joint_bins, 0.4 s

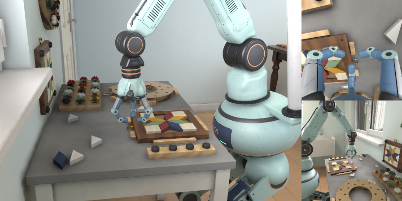R joints -10 18 115 -2 38 57, 399 77 59, -3 1 -100, 70 -71 -2, 36, tips 0 -26 132, 23 13 132, -23 13 132. Torso joints 167. Base. Camera 597 993 443, -26 -91 -32, -96 27 1

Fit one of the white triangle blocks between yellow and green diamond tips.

129 165 65 128 153 165 67 128 128 128 128 128 128 128 128 128 128 128 128 128
